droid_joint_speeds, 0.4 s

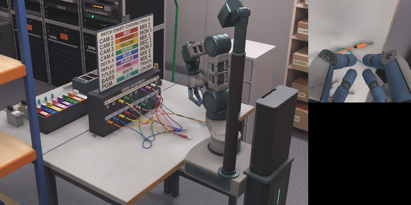R joints 43 -26 -2 127 27 68 168, 358 -250 974, -30 -9 -95, -84 50 22, 22, tips 0 -21 157, 21 0 158, 0 21 157, -21 0 157. Torso joints 577. Base. Camera -863 1605 2016, 58 -69 -43, -77 -64 0

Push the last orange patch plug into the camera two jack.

[-0.11, -0.07, 0.48, 0.11, 0.34, -0.26, -0.16, 0.86, 0.000, 0.000, 0.000, 0.000, 0.000, 0.000, 0.000, 0.000, 0.000, 0.000, 0.000, 0.000, 0.000, 0.000, 0.000, 0.000]
